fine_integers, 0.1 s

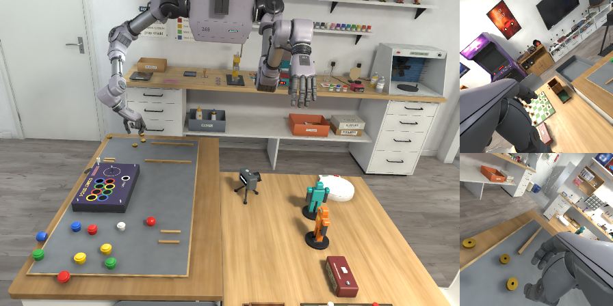R 146 -399 984, 1 1 -100, -16 99 0, 35, tips 15 22 124, 23 72 125, 5 72 125, -11 40 66, -27 38 60. L 589 256 1362, 0 0 -100, -100 0 0, 96, tips 15 12 123, 26 -105 124, 5 -106 125, -16 -106 122, -40 -102 103. Base. Camera 1650 3 1723, -87 5 -48, 1 100 7
14558,-39936,98388,-2437,31242,70,3477,1527,2183,12410,2269,7155,12526,500,7165,12500,-1130,4002,6576,-2704,3765,5980,58935,25568,136229,-22212,22214,1,9600,1503,1200,12308,2592,-10545,12443,500,-10621,12529,-1612,-10634,12168,-3973,-10203,10318,0,0,0

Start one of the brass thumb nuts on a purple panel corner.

14479,-40346,95712,-1031,31370,50,3494,1528,2193,12411,2260,7111,12533,500,7207,12521,-1138,4002,6609,-2712,3695,5925,58942,25561,136234,-22211,22218,-2,9600,1500,1200,12308,2592,-10545,12443,500,-10621,12529,-1612,-10634,12168,-3973,-10203,10318,6,4,-1
